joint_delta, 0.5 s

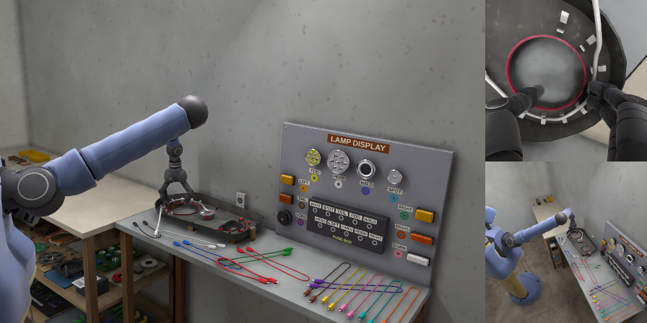R joints -35 120 16 97 -62 17 50, 701 -688 58, 7 -4 -100, 40 92 -1, 79, tips 0 -51 176, 15 50 178, -15 50 179. Torso joints 595. Base. Camera -1272 -596 832, 94 -19 -28, -19 -98 4

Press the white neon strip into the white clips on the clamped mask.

R515477504530504453575499t500500500i500500500m500500499 B500500500
